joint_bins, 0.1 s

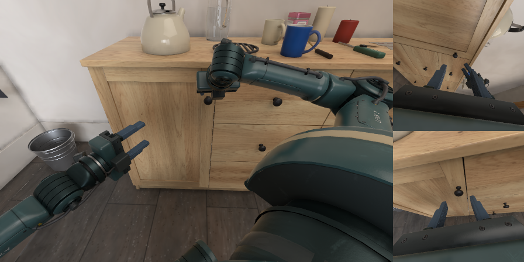R joints 55 86 -40 131 48 -94 76, 432 -446 750, 60 -49 -63, -63 -78 1, 53. L joints 62 16 -81 96 -140 5 -66, 458 -194 691, 26 -97 -1, 1 -1 100, 56. Torso joints 45. Camera 92 -59 985, 58 -54 -61, -68 -73 0

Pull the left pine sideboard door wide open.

130 127 128 128 129 126 127 124 129 128 128 129 126 129 131 129 122
